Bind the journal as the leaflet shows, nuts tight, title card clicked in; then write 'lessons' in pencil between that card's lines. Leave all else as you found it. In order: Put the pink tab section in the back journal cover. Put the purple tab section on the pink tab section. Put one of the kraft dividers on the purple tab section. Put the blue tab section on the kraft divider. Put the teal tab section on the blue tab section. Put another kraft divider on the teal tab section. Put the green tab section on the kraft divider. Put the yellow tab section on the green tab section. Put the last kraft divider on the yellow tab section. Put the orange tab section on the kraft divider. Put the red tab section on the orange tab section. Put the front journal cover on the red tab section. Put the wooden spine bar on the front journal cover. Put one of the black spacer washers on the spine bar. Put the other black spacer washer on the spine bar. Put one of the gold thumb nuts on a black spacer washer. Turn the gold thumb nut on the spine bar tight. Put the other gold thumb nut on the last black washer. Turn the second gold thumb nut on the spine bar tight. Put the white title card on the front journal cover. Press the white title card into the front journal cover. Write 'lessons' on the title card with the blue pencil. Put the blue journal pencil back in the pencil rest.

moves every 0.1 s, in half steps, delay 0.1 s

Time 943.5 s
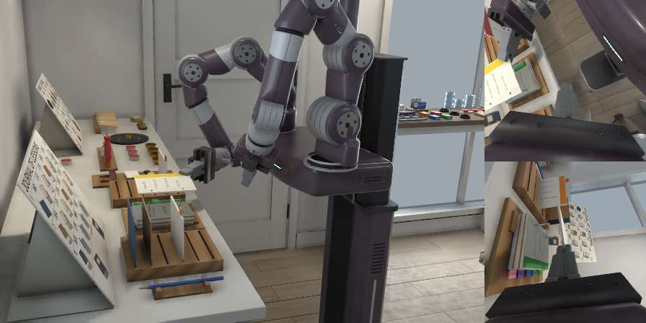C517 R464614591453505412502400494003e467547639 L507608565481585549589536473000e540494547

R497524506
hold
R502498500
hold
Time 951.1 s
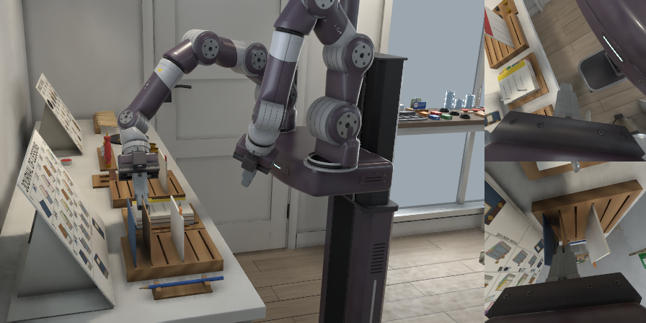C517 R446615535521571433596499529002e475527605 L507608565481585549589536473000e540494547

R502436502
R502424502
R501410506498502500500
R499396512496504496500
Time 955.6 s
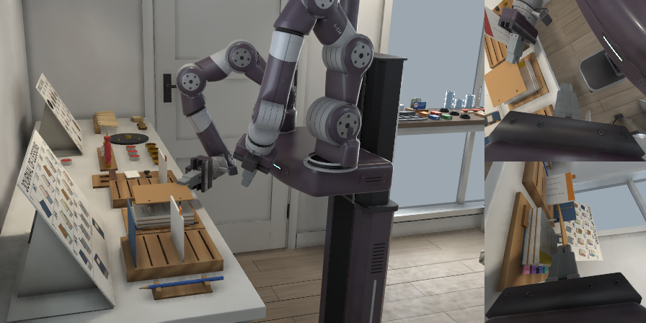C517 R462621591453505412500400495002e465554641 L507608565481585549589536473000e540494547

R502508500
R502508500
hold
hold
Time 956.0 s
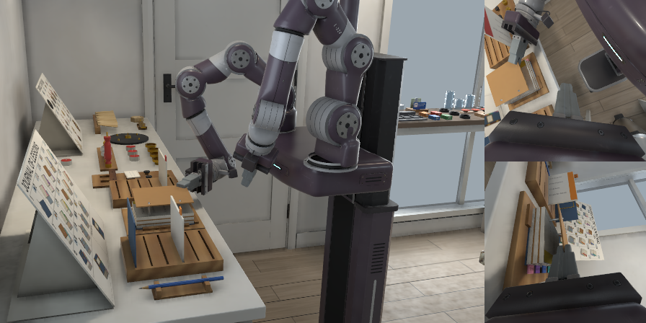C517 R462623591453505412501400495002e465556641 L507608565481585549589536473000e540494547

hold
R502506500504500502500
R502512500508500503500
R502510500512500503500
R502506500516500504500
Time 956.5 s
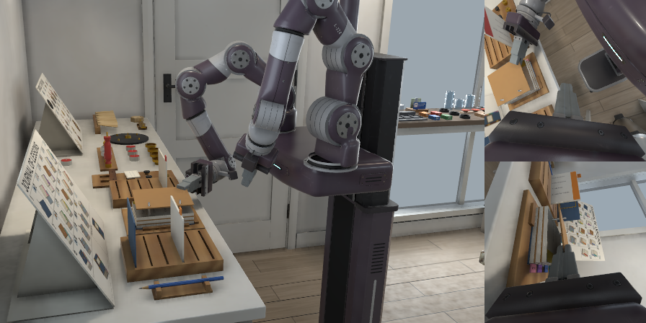C517 R462624591453506412502400492002e465556641 L507608565481585549589536473000e540494547

R502506498520500504500
R502508498520500504515
hold
R502500500506500501500
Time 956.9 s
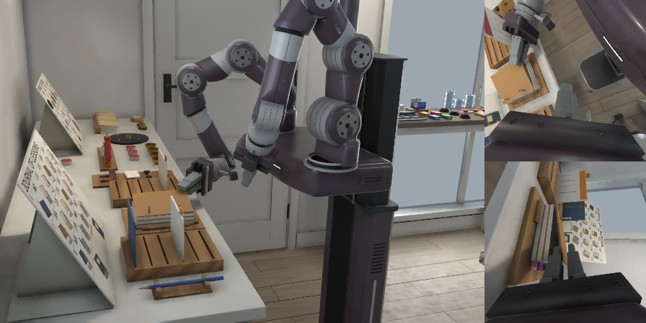C517 R462625591453513413505402483017e465554640 L507608565481585549589536473000e540494547

hold
R502498500
hold
R504498502
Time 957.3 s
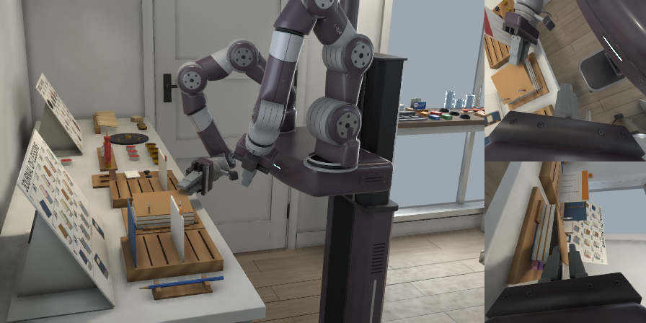C517 R462625591453514413504402481017e466552639 L507608565481585549589536473000e540494547

R510498517500496500500
R521496534502492500500
R528492539502488504500
R535482530503484510500
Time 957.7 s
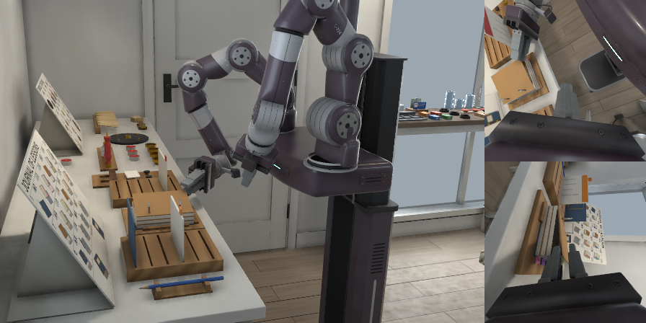C517 R465624596456515412506402480017e466552646 L507608565481585549589536473000e540494547

R536464498510476521500
R536446466517470532500
R532438443518466540500
R527434434520462544500
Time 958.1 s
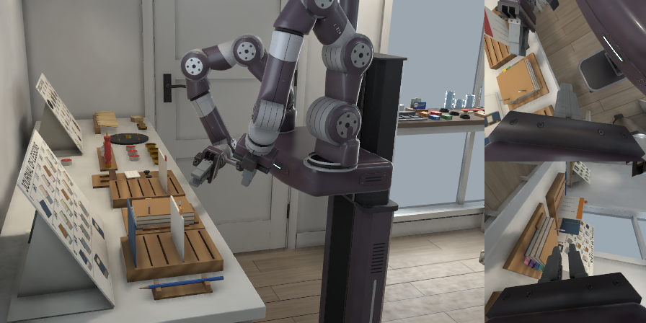C517 R472616593469517406526407475017e468544651 L507608566481585549589536473000e540494547

R515440435520460544500
R503448436520460544500
R490456437520460544500
R480462438520458544500
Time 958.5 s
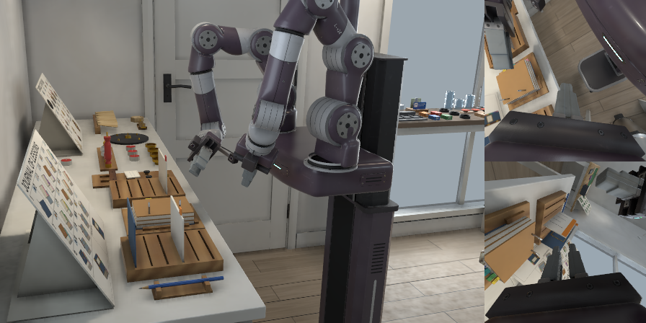C517 R474605579490525404562426474017e476523637 L507608565481585549589536473000e540494547

R472468439520458542500
R468472438522460542500
R468478440522460542500
R472488443522460544500
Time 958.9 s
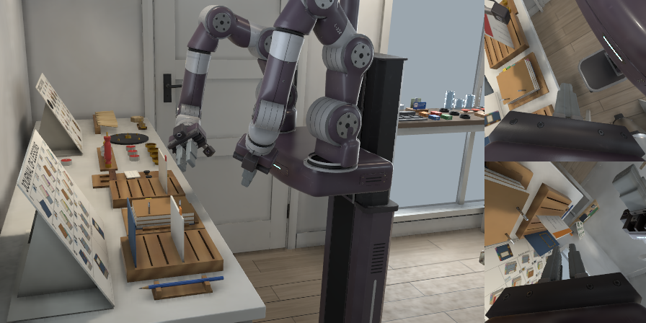C517 R467599566509540409587453487017e484511629 L507608565481585549589536473000e540494547

R475502447522460542500
R479512450522460542500
R487526454520462540500
R492534459518464538500
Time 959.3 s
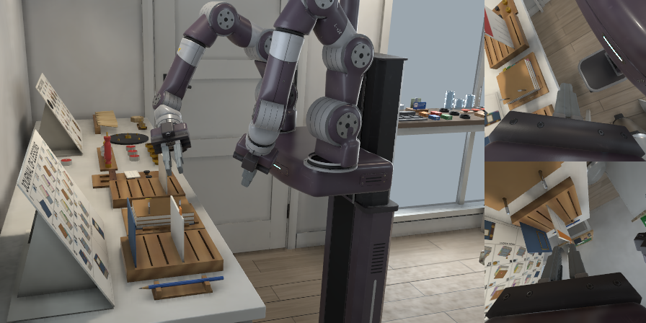C517 R462600555519559421598482510017e486509622 L507608565481585549589536473000e540494547

R495532469515472532500
R496522479510480523500
R499512490505490513500
hold
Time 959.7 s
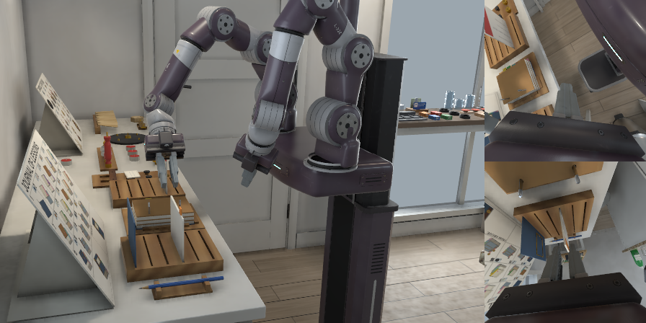C517 R460606548521570432596500529017e485512614 L507608565481585549589536473000e540494547

hold
R504498502500500500500
hold
R502498502
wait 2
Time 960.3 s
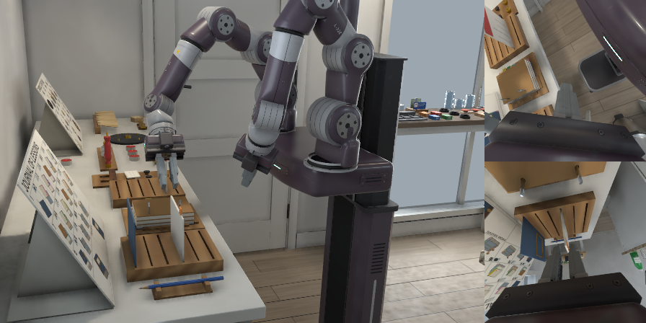C517 R460606548520571432596500529017e485512614 L507608565481585549589536473000e540494547

R502498502
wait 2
R505508494
R508520483
R511526475
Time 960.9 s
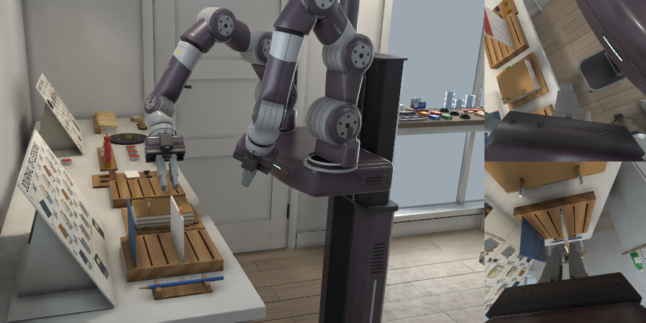C517 R461608547520571432596500529017e485513613 L507608565481585549589536473000e540494547

R511528473
R511528475
R508522479
R505512488
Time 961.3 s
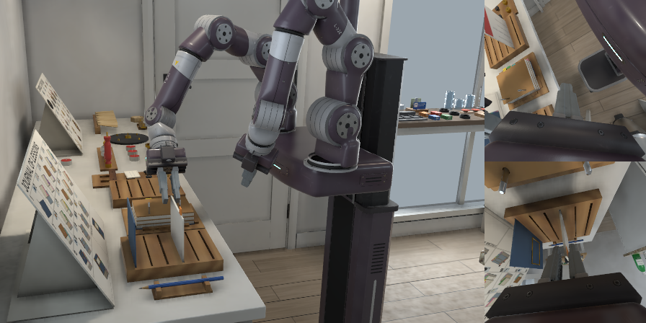C517 R462614541521571432596500529017e484518609 L507608565481585549589536473000e540494547

R504502498500500500483
R502498502
hold
hold
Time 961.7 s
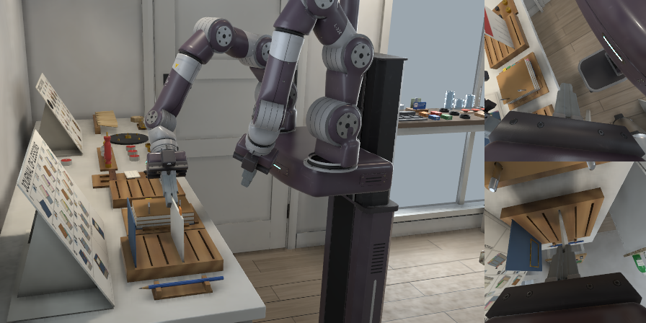C517 R463615540521571432596500529003e483519607 L507608565481585549589536473000e540494547

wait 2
R502494502
R502476502
R502454502
R502438502
